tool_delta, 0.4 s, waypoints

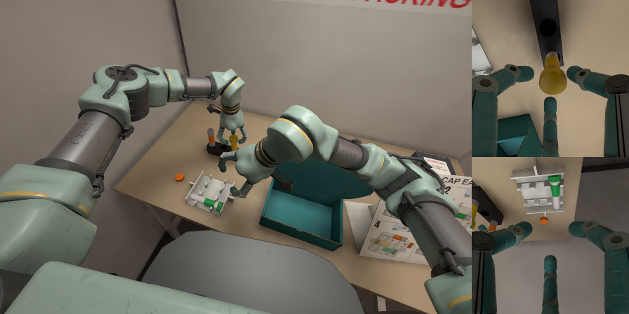R -4 423 286, -44 87 23, -78 -25 -57, 52, tips 0 -34 147, 29 17 147, -30 17 147. L -11 525 541, 4 99 11, -1 -11 99, 46, tips 0 31 146, 27 -16 146, -27 -15 146. Base. Camera 665, 0 77 64, 100 0 0

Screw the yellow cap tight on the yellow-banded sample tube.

R500500500t500500500i500500500m500500500 L500500500501499493496t500496500i497502500m503502500 B500500500
